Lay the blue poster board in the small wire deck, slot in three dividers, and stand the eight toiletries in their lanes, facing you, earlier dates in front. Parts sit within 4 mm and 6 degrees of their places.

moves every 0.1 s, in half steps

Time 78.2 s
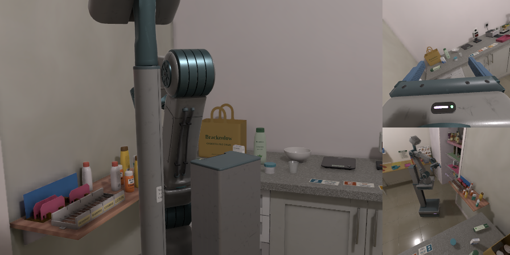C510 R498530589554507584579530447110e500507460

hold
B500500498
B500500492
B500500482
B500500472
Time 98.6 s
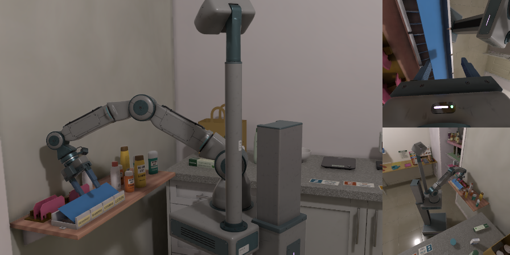C510 R404622611553583480577444469060e456544620

hold
hold
hold
R500500500500500500473
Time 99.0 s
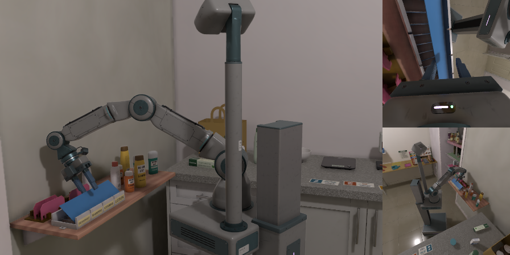C510 R404622611553583480577444469033e456544620

hold
R502500499
hold
R500498500500500500479
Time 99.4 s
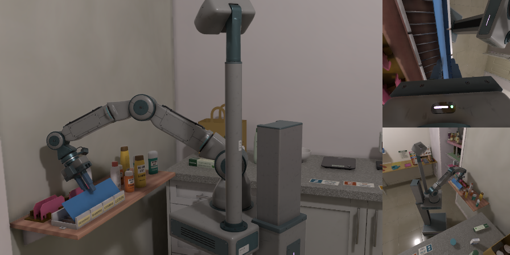C510 R404623611553583480577444469006e456544620

hold
R500500500
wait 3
R499500498
R499498494
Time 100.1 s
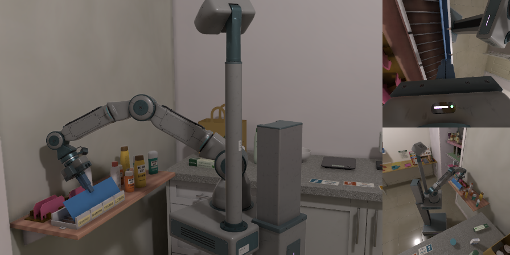C510 R404622611553583480577444469001e456544620

R499500494498500501500
R499502498
hold
R501502502500500500524
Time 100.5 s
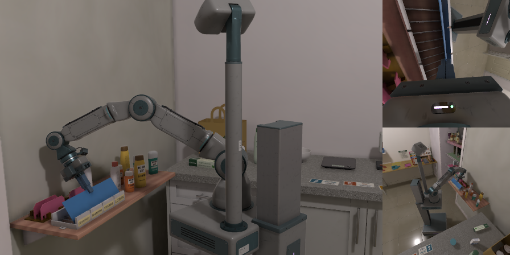C510 R404623611552583480577444470001e456544620

hold
hold
R500500500
R500500500500500500530
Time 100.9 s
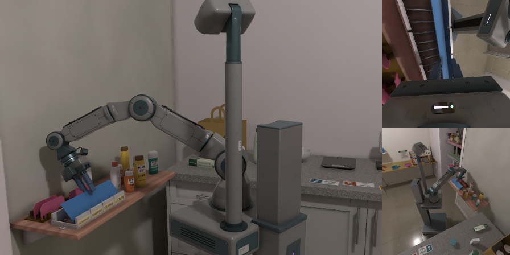C510 R404623611552583480577444470025e456544620

hold
hold
hold
R500500500500500500525
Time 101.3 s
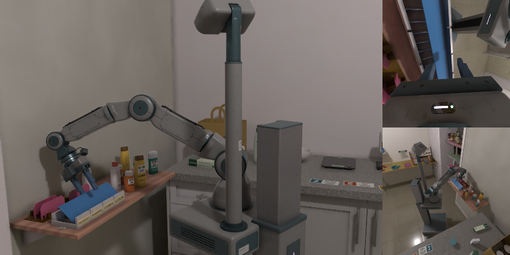C510 R404623611552583480577444470055e456544620

hold
hold
hold
R502500499500500500519
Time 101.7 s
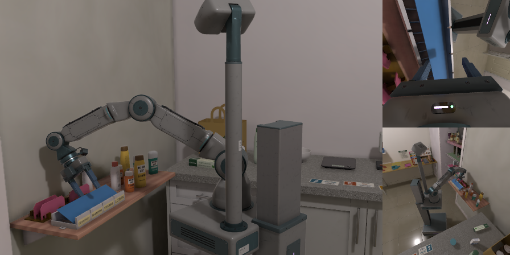C510 R404623611552583480577444470094e456544620

hold
hold
hold
R493488504
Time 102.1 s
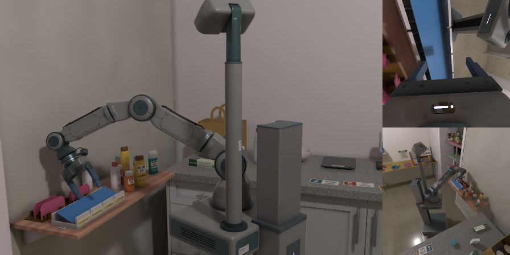C510 R404623610552583480577444470099e456544620

R485476507498502501500
R480470502496502509500
R479472496494502517500
R473476490491504524500
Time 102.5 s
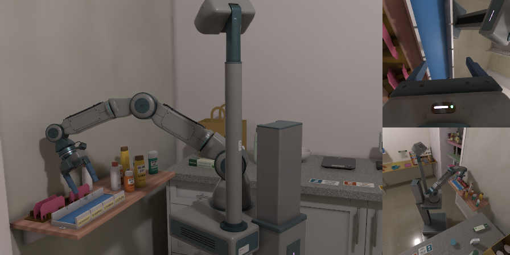C510 R399617610544586476581450470099e457542621

R465486488490506527460
R459494490491508531460
R455498487487508533460
R455502487487506533460
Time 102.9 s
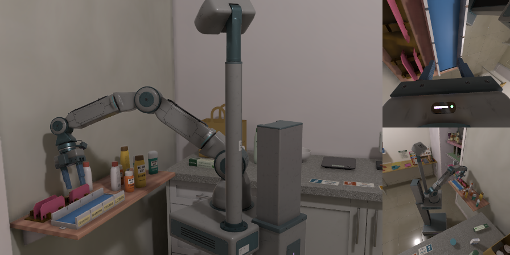C510 R390615608522592467589467469041e461537624

R454506490489506532460
R458508488489506532490
R461512489487506533500
R461512489489506532500
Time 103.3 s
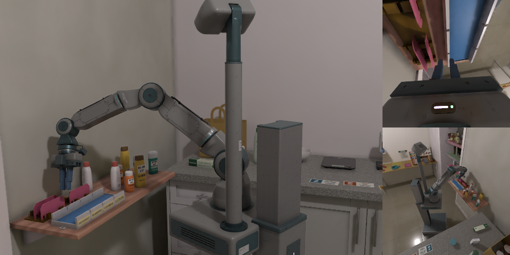C510 R380618605498591458593487466016e465535627

R462512490490508530500
R463514489490506522500
R464516494493504516500
R468516493496502509500
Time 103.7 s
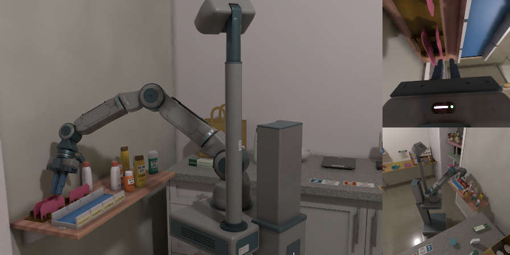C510 R372621604482587454593499463016e465536630

R478512495
R489506497
hold
hold
R497508502
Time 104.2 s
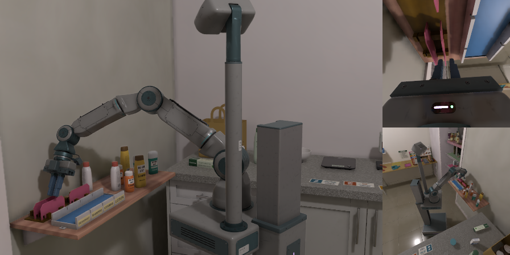C510 R370622603482587453593499463016e463538630

R495520503
R495530503
R498532501
R500528500
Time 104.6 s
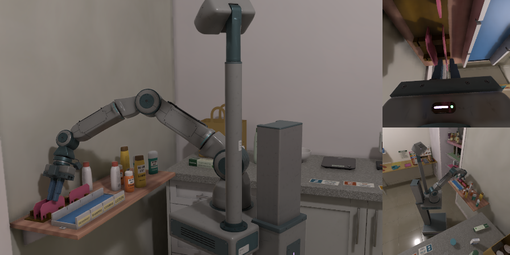C510 R369627603482587453593499463016e461541631

R501522502
R501510502
hold
hold
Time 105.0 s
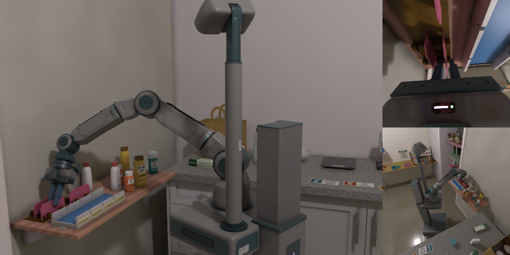C510 R369630604482587453593500463016e460542632

R500500500500500500484
hold
hold
hold
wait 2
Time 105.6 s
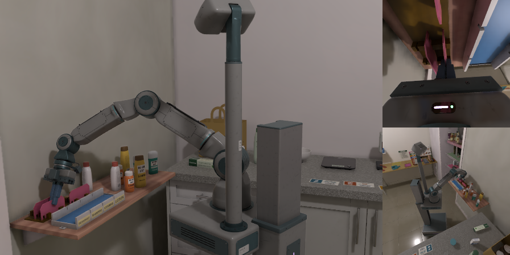C510 R369630604482587453593499463002e460542632

R500484500
R502468499
R503458498501506502500
R503456498501514502500
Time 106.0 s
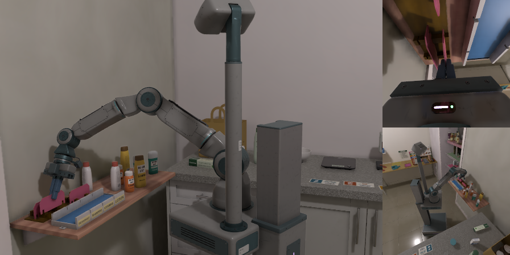C510 R369624603480587454591500459002e462539631

R508462498500522500500e525458480
R511472498500530500500
R511480496500534500500
R513482495500536500500
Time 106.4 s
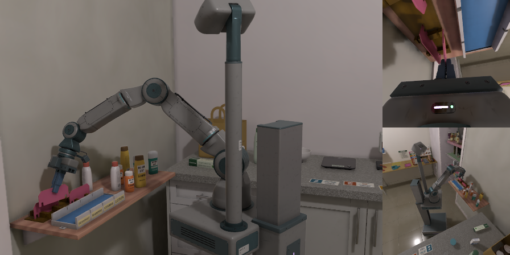C510 R372618602470587460580500440002e468530626

R517484494500538500500
R519486493501538502500
R519490493501536502500
R519492493500536500500
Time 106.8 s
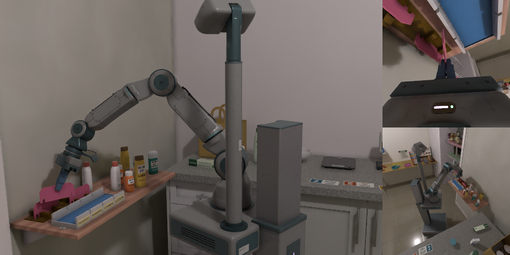C510 R375615601460587470560500420002e475522620

R519494493500538500500
R521494492500538500500
R521496492500536500500
R522498494501536502500
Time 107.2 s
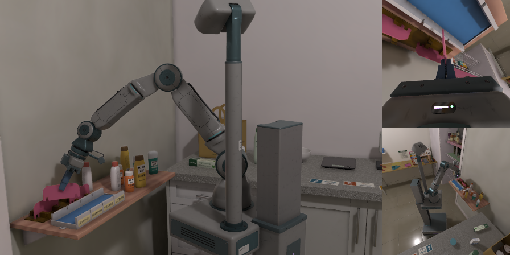C510 R380615599453587483535500406002e481516611

R522500494501538502500
R523500491500538500500
R521502492500538500500
R522504494500538500500
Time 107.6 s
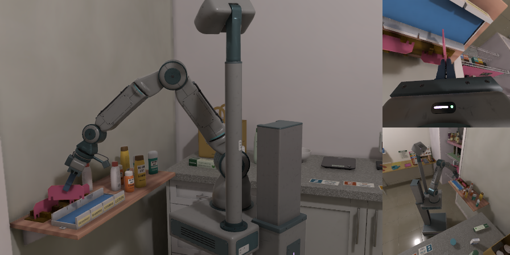C510 R385615597450587497507500400002e486513599

R524506493500538500500
R522506494500536500500
R522508494500536500500
R522508494500534500500
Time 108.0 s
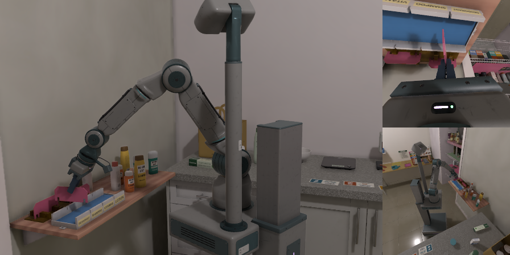C510 R390617596451587510480500402002e489513585

R522508494500530500500
R520506495500524500500
R519508493500516500500
R518508491500510500500
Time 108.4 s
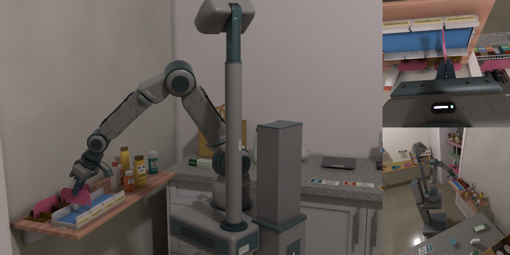C510 R394619594454587518464500407002e492515574

R511504496
R503500498500502500500
R501500502
hold
hold
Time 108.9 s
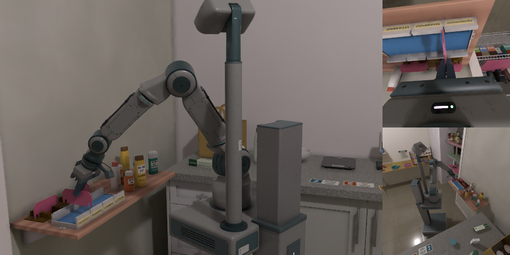C510 R395619594454587519463500407002e493515573

hold
R500508500
R502516499499500498500
R502520499
R500522500499500498500
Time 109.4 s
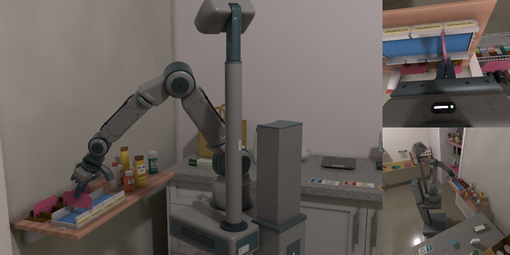C510 R395622594454587518463500407002e491516572

R500524500
R500524500
R500522500
R500520500
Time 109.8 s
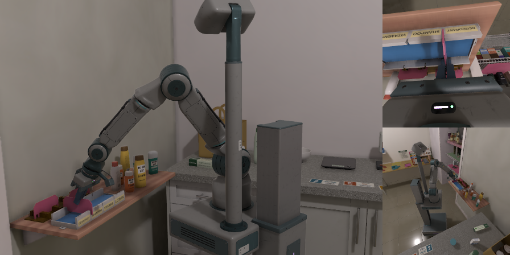C510 R395627594455587518463500407002e488518572

R500514500
R500504500500500500514
hold
R500500500
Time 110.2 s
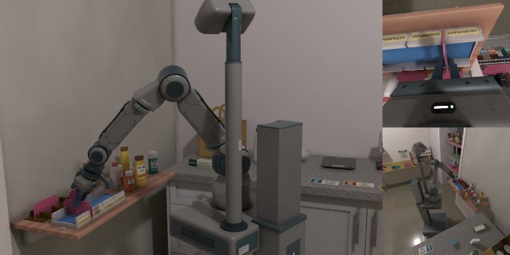C510 R395629594455588518463500407016e487519572

hold
hold
hold
hold
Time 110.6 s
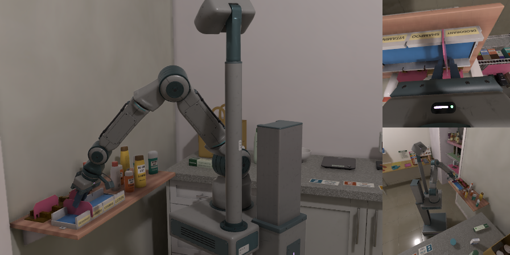C510 R395629594455587518463500407016e487519572

hold
R504484500
R508468498500498500500
R508454498501494497500e527480507
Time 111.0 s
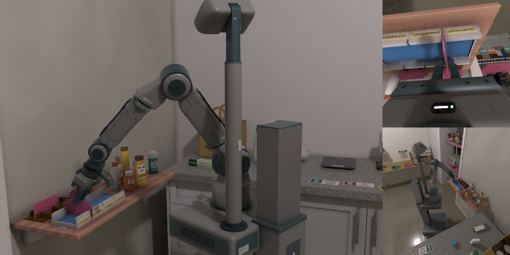C510 R396626593455587518463500407016e489517572

R503452501501488495500e523480519
R492460502500478493500e509480539
R485468507499470491500
R480474510499466491500
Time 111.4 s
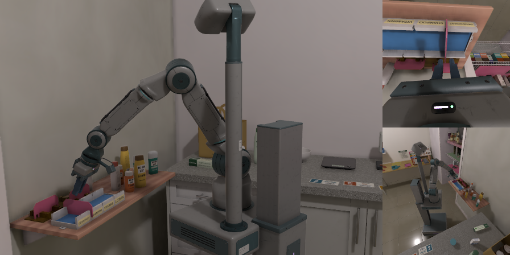C510 R395616594457590511478502402016e492513580

R477480509501462490500
R475486508499462491500
R471490510498462492500
R472494512499462494500
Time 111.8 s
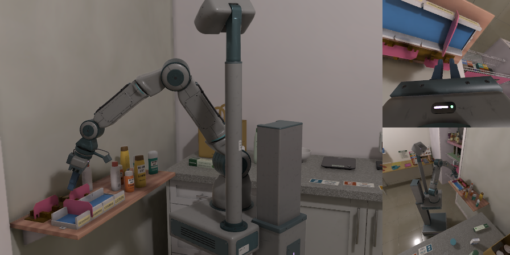C510 R389613596462592499507502400016e487513591

R471498510499462494500
R471502510497462495500
R471504510496462498500
R471506510497462499500
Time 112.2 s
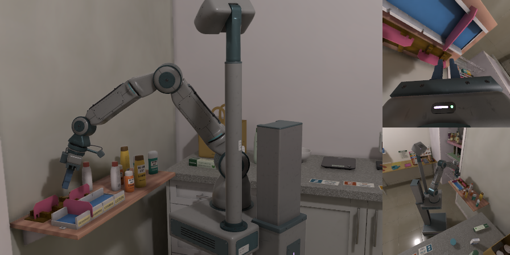C510 R383613598467593487535499406016e480516601

R471506510496462500500
R471508510496462500500
R472510512494462501500e467530534
R473512509495462503500
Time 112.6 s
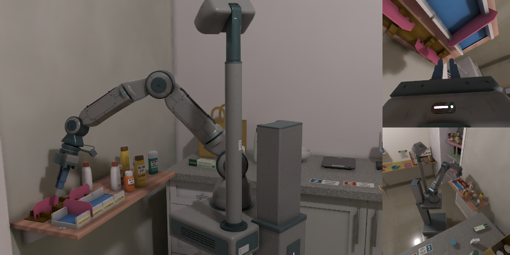C510 R376615601472592474560497420016e473522609

R472512508494462506500
R473512509494464506500
R474514511492464507500
R475514508492464507500
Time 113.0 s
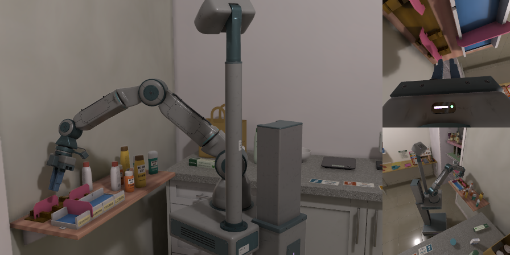C510 R370617603476590463580497441016e466530617

R475514508492466507500
R475514508492470507500
R476514510494478506500
R477514512496486505500
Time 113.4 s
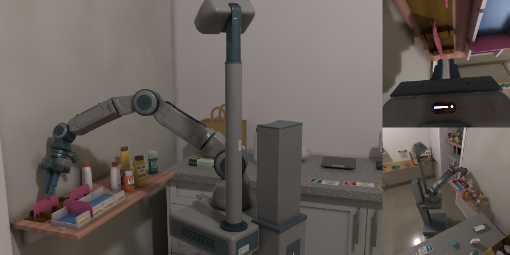C510 R365620605481586454592499460016e459540624

R480512510498492504500
hold
R497502499
hold
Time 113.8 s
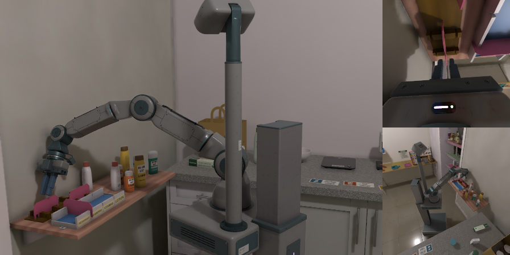C510 R362622606481586452593500463016e457545626

hold
R499510503
R499520503
R500530500
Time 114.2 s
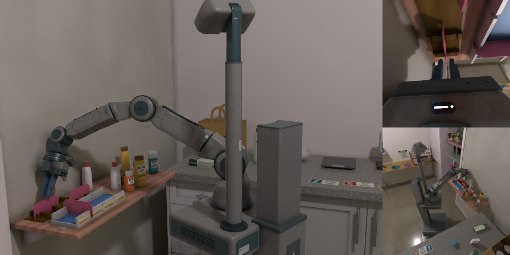C510 R362624606481586452593500463016e456546626

R500532500
R500528500
R502520499
R502510499
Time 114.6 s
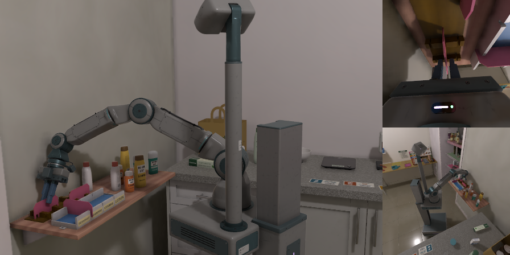C510 R362630606481586452593500463016e455548626

R500502500
hold
R500500500500500500484
hold
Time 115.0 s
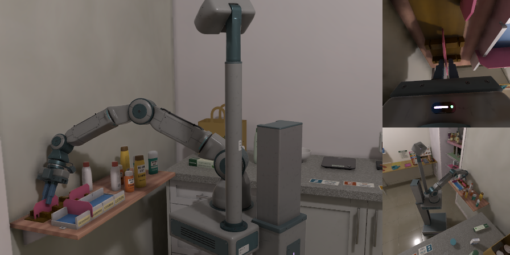C510 R362631606481586452593500463002e455548626

hold
hold
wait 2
R500484500
R502466499
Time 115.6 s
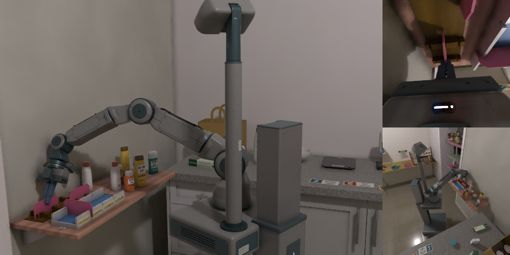C510 R362630606481586452593500463002e455548626

R505452501500506500500
R510450501500514500500
R515456502500522500500
R518466503500530500500
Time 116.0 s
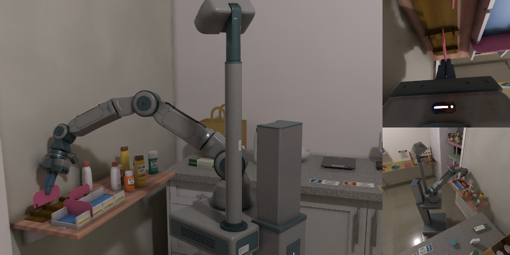C510 R364620606476586454589500454002e460539625

R523472503501534502500
R525476503501536502500
R528480504500538500500e542448473
R528484504500538500500e540452469
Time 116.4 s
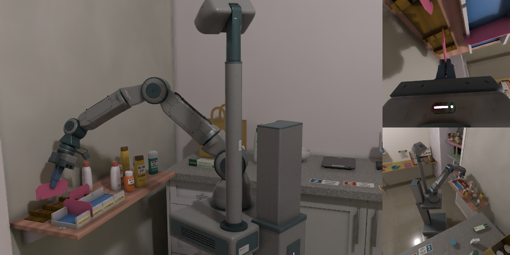C510 R369614607465586462573500432002e470527621

R530488503500536500500e541456471
R533490504500536500500
R533494501500538500500
R533496501500538500500
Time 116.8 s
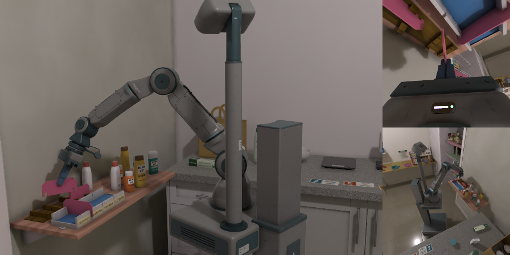C510 R376612607456586474551500414002e478518614

R533498501500536500500
R534498503500536500500
R534500503500538500500
R534502503500538500500
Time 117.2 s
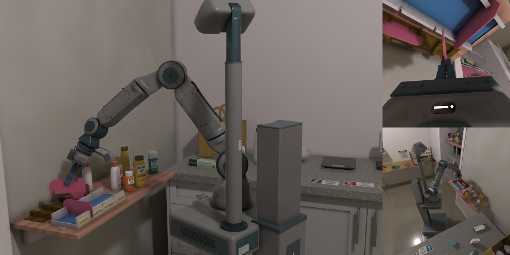C510 R383612608450586487525500403002e486513607

R534504503500536500500
R535506504500536500500
R535508504500538500500
R534512505500538500500
